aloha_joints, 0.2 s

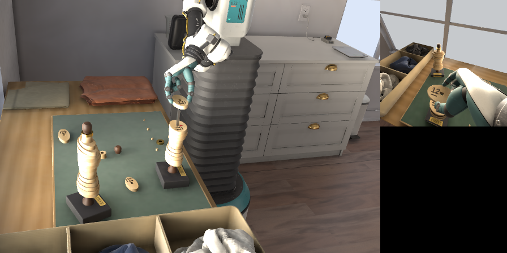R joints 48 10 74 -27 -89 87, 640 -416 312, 50 1 -87, 0 -100 -1, 27, tips 16 17 124, 16 74 125, 7 45 63, -10 43 56, -22 42 51. Torso joints 382. Base. Camera 1699 -773 822, -82 31 -47, 30 95 11
[0.843, 0.179, 1.286, -0.468, -1.555, 1.518, 0.28, 0.016, 0.017, 0.124, 0.016, 0.074, 0.125, 0.007, 0.045, 0.063, -0.010, 0.043, 0.056, -0.022, 0.042, 0.051, 0.382, 0.000, 0.000, 0.000]

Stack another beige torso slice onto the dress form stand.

[0.840, 0.179, 1.282, -0.468, -1.549, 1.522, 0.13, 0.018, 0.043, 0.117, 0.019, 0.048, 0.118, 0.007, 0.044, 0.063, -0.010, 0.043, 0.056, -0.021, 0.042, 0.051, 0.382, 0.000, 0.000, 0.000]
